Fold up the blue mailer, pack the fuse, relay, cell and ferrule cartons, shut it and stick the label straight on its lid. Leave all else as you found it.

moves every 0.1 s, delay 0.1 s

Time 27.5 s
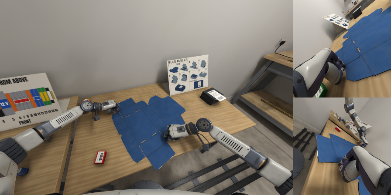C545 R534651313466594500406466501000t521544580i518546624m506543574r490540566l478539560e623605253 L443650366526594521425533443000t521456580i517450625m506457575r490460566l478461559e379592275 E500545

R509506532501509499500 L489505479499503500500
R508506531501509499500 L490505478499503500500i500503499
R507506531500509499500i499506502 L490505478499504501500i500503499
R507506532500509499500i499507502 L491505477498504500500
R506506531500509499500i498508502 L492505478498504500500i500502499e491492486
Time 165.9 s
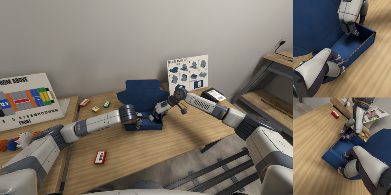C545 R523643347497600501401497485008t516533623i521556625m505555624r488558620l473554609e606588298 L488642329500597477484478404000t515458624i521445625m505447624r488452621l473449610e404602294 E500545

Rt501524490i499483492m500493496r500499500 Lt501500500i500501500m500501500r500501500
Lt500502500i500498500m500498500r500498500l500498500
Rt501526489i498482492m501493496r500498500 Lt499504499i500496500m500495500r500495500l500495500
Lt499511499i500489500m500488501r500482502l500486500
Rt500526488i495481491m501492496r500498499 Lt499515499i500485499m500486500r500483501l500484500
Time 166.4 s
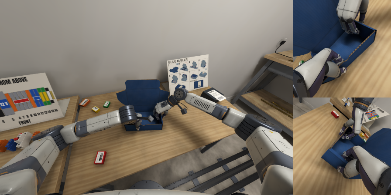C545 R523643347497600501401497485006t517534623i526555625m504554623r488556620l473554609e606588298 L487643328500597476484477404005t516462624i521442625m505444624r488448621l473445610e404602293 E500545

Rt499528488r500498499 Lt500510500i500491499m500491500r500489499
Li500498500m499496500r500495499l500494499
Rt501528487i496479490 Lt500500501
Ll500499500
Rt501529486i497478489m500491495 Li500501500
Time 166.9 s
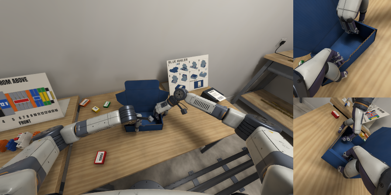C545 R523643347497600501401497485005t516535622i522555625m505554624r488554620l473554609e606588298 L487643328500597476484477404027t515474624i521432625m504433625r488432622l473430609e404602293 E500545

hold
L500493501
L500480501
Rt501528487 L501470501500500499500
L503468500502500499500
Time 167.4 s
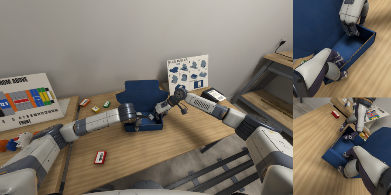C545 R524643347497600500401497485004t516536622i522555625m504554623r488554620l473554609e606588298 L487638328500597476484477404027t515474625i521432625m504433625r488432622l473430609e404601294 E500545

L510475498509498496500
L520484495520495491500
L528492492528494487500
Rt501527488m501491495 L533495491531494486500e513524487
L537499494530495485500e519525488
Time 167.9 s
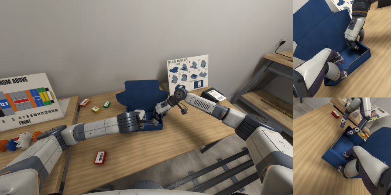C545 R524643347497600500401497485004t516536622i522555625m504554623r488554620l473554609e606588298 L495628327511599501488503401027t515474625i521432625m504432625r488432622l473430609e406603294 E500545

L541503500526498486500e523524489
L543507504524500488500e525523490
L541510506523501490500e525519491
L532514505518502492500
L518517503509501496500
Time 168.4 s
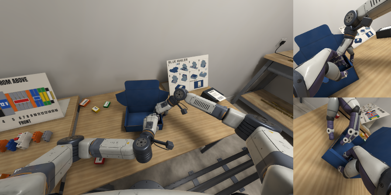C545 R523643347497600500401497485004t516536622i522555625m505554623r488554620l473554609e606588298 L519630329533581549498552415026t515474625i521432625m504432625r488432622l473430609e418615289 E500545

L506518502
L501515502
L499512502
L499514502
L500515503
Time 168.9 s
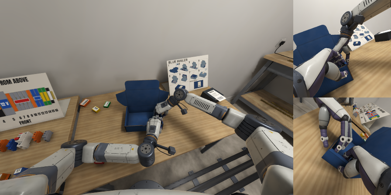C544 R524644348497600501401497485003t515536622i522554625m505553623r488554620l473554609e606589298 L522635330536576553499558418028t515474625i521430625m504432625r488432622l473430609e421619286 E500545

L500516504i499504500
L500517505i499506500
L499517506i499508500
Li499510500
L499517507i499511499
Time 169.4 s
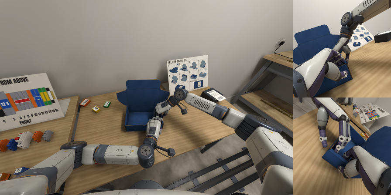C544 R524644348497600501401497485003t515535622i522554625m505553623r488554620l473554609e606589299 L522635329537575555500559420029t515474625i522427626m504432625r488432622l473430609e420620285 E500545

Li498512498e501498504
Li498513498
Li498514498
Rt501523491i498481491 Li498515497
R497506501500500496500t500518494i498484492m499493496r500501501 Li498516497
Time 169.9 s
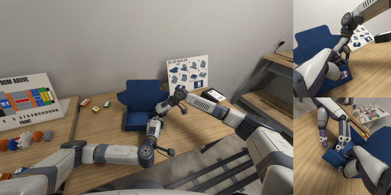C544 R524643348497600501401497485003t515535622i521554625m505553623r488554620l473554609e606589299 L522635329538574555500560420029t515474625i522428626m504432625r488432622l473430609e420619286 E500545

R496507501500500491500t500514496i499486494m499495497
R496508501501499489500t500512497i500488495 L499519506i498517496
R497508502501499489500t501512497i501490496m501497499 Li498518496
R498508502501500490500t501512497i499492497m501499500 L499519506i498519496
R499507502501500492500i500493497 L500519506i498519495
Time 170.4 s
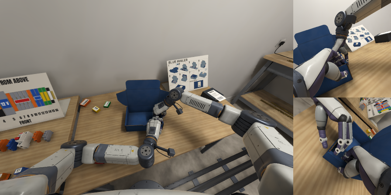C544 R524644347513599503402514485005t514532624i520552624m504551622r488555621l473554609e603586302 L522636329538574555500560420028t515474625i521429626m504432625r488432622l473430609e421619286 E500545

R499507502500500494500 L500519505i499519495
R500507502500500495500t501512496i500494497 L500519505i499519495
R500507502500500496500m499500500 Li499520495
R500507502500499497500
Li499521494
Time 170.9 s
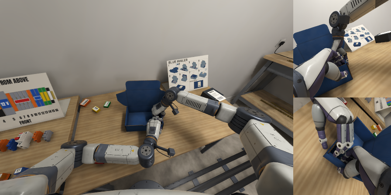C544 R523645347523597505404524486006t514531624i521552623m504552622r488555621l473554609e600585305 L522636330537574556500560420028t515474625i520430626m504432625r488432622l473430609e421619286 E500545

Rt501512497i500495498
Li500522494
hold
Ri500496499
Rm500502502 L500518503i498523493
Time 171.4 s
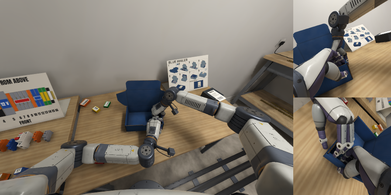C544 R523645347524597505404525485006t514530624i521551623m504552622r488555621l473554609e600585305 L522636330537574556500560420028t515474625i522430626m504432625r488432622l473430609e421619286 E500545

Li498523493
R501505501498500503500t500506498i500498499m500501500
R501504501498500509500t500499500i500500499m500499498 L500519503i499524493
R501503502497500513500t500498500i500502500m500501499r500502500l500502500
R502502502497500514500t500496500i500504500m500504500r500505500l500505500 L500520503i499525492
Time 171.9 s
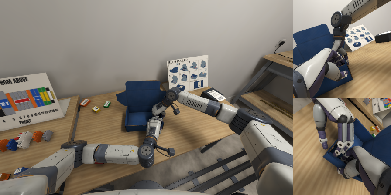C544 R523646347517598504403517485008t514529624i521552623m504553622r488555621l473554609e601585304 L522636330538574556500560420027t515474625i521431626m504432625r488432622l473430609e421619286 E500545

R502501503498500512500
R502500503499500509500m500502500
R502500503499500506500t501502500i500506501m500505501r500504501l500507500 Li500526492
Rt501503501i500507502m500506502r500504501l500507500
Ri500507502m500506502r499504501l500507500 Li499526491
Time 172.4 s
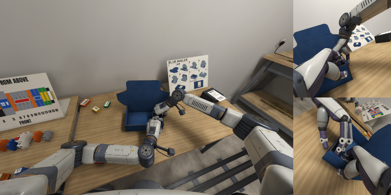C544 R523645347501600501401501485017t514527624i521558624m504559623r488562621l473562609e605589299 L522636330538574556500560420027t515474625i523431626m504432625r488432622l473430609e421619286 E500545

Rt500503500 Li496527491
Rr500501500
Rt500504499 Li496527490
Li497528490
R500503502t501504499
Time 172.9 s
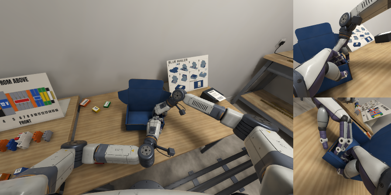C544 R523645347501600501401501485021t514527625i521563625m504563625r488564622l473567609e605589299 L523636330538574556500560420027t515474625i523431626m504432625r488432622l473430609e421619286 E500545

R500503502499500501500 Li497528490
hold
Rt501504500 Li497528489
Li497529489
Rt501504500
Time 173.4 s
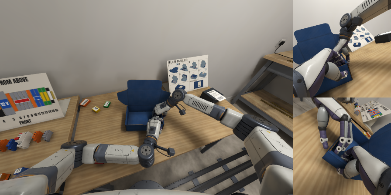C544 R523645347500600500401500485020t515529624i521563625m504563625r488564622l473567609e605589299 L522636330538574556500560420027t515474625i518432625m504432625r488432622l473430609e421619286 E500545

R500503503t501503499m500501500r500501500
R500502503500503501500t501500499i500503500m500504500r500503500l499503500e503498499 L498520502i505524491
R500500504500509503500t501499499i500504500e508498495 L499517502
R500499504499509504500t501499500 L500514502i503524492
R500500503499505502500t500499500 L501511501i499523492
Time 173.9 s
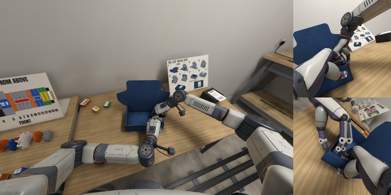C545 R523645347499600501400499490023t516528624i521566625m504566625r488567622l473569609e606589298 L522636330537574556500560420025t515474625i521435624m504432625r488432622l473430609e421619286 E500545

Rt499501500 L501509500
L500509500i501520493
Rt499500500 Li501518493
Li501517494
Li500515494
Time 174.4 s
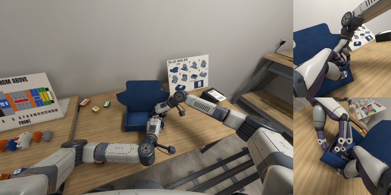C545 R523645347497600500400497495026t516526624i521567625m504567625r488567622l472570609e607589297 L522635330536576554500558419023t515474625i521439624m504432625r488432622l473430609e421619286 E500545

Li499514494
Li499513495
Li499512496
Li499511496
R501500500t499501500 Li499510496
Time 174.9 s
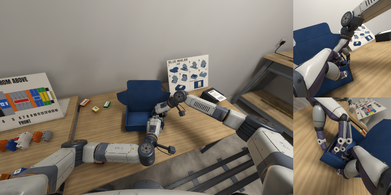C545 R523645347497600500400497495026t515526624i521567625m504567625r488567622l472570609e607589297 L522635330536576554500558418024t515474625i521438624m504432625r488432622l473430609e421619286 E500545

R501500500 L500509499i500509497
R501500500
Li500508498
Li499508498
Rt501500500 Li499507498
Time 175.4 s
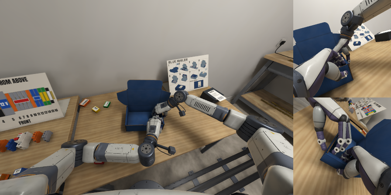C545 R523645347497600500400497495026t514526625i521567625m504567625r488567622l472570609e607589297 L522635330536576554500558418024t515474625i522437625m504432625r488432622l473430609e421619286 E500545

L500506500
L499496499i499506498
R501498501 L494484498497499502500
R501485500 L481475499496502505500i500503499e483485510
R500472499 L467473499495506508500i500494502e465474513
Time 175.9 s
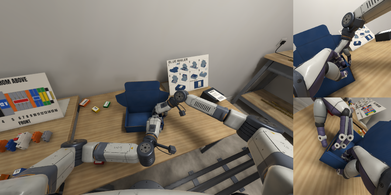C545 R523644347497600500400497495026t515526625i521567625m504567625r488567622l472570609e607588296 L520631328535578551499555417022t515474625i520442623m504432625r488432622l473430609e421618286 E500545

R499466499 L457474499494508509500i501492502e454467510
R500468499500502501500 L454476499493509509500i501493502e450463505
R504472499499507503500 L455477500494509509500e450459500
R509477497498514505500 L455481503493509510500e450455496
R513480495497521508500 L456492510489511511500e450449492
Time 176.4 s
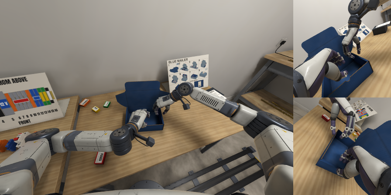C545 R524628346494600500400494501026t515526625i521567625m504567625r488567622l472570609e611583296 L498619328528588538478544413026t515474625i521433625m504432625r488432622l473430609e399602289 E500545

R515483493497525510500 L458503516486514510500e454447487
R516485493497526511500 L460507519487518509500
R515488493497524510500 L462507518489521507500
R509493496498515506500 L466504514493523504500
L468500512497525501500
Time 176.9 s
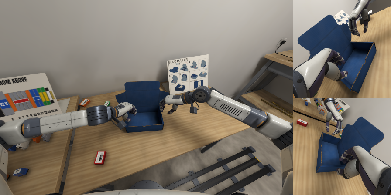C545 R530620343478597501412480542026t515526625i521567625m504567625r488567622l472570609e624579282 L477620335520597512446521419026t515474625i521433625m504432625r488432622l473430609e376576283 E500545

L471498510500524499500
L475498509500521499500
L479498507500520500500
L486498505500514500500
hold
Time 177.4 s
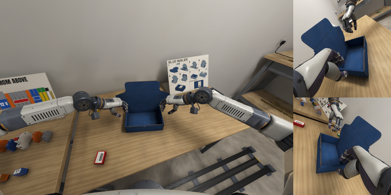C545 R531619343477597501413479544026t515526625i521567625m504567625r488567622l472570609e625579281 L463619339523597503419521445026t515474625i521433625m504432625r488432622l473430609e369563276 E500545

L500501499500502500500
hold
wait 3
R500500499
hold
hold
